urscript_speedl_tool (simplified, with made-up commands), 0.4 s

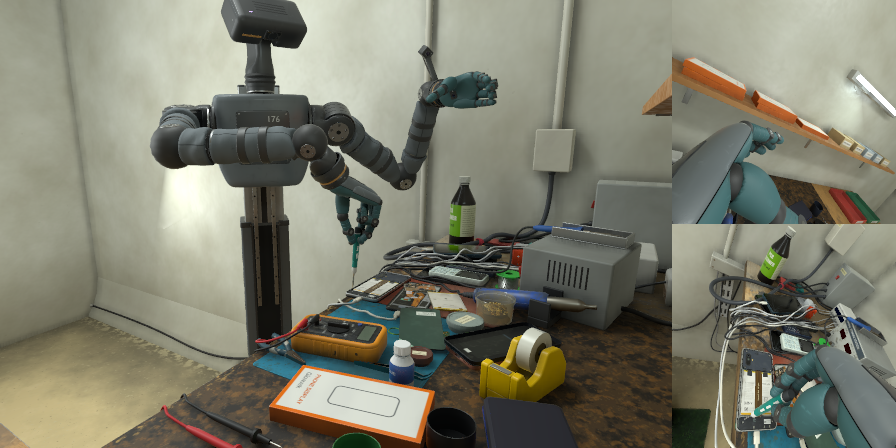R 39 215 846, 1 100 7, 87 -4 50, 2, tips 14 37 124, 24 56 126, 6 53 125, -10 42 60, -21 40 54. L 250 -69 923, -39 24 -89, -87 23 44, 96, tips 15 12 123, 21 -106 124, 4 -106 125, -13 -107 122, -28 -104 102. Camera 342, 0 22 98, 100 1 0

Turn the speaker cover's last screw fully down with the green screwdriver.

right: speedl(in_tool([-0.004, -0.007, 0.003, 0.00, 0.00, 0.00]), a=5)
right: rq_move(255)
right: set_thumb([0.000, 0.000, 0.000])
right: set_index([0.000, 0.000, 0.000])
right: set_middle([0.000, 0.000, 0.000])
right: set_ring([0.000, 0.000, 0.003])
right: set_little([0.000, 0.000, 0.000])
left: speedl(in_tool([0.000, 0.000, 0.000, 0.00, 0.00, 0.00]), a=5)
left: rq_move(0)
left: set_thumb([0.000, 0.000, 0.000])
left: set_index([0.000, 0.000, 0.000])
left: set_middle([0.000, 0.000, 0.000])
left: set_ring([0.000, 0.000, 0.000])
left: set_little([0.000, 0.000, 0.000])
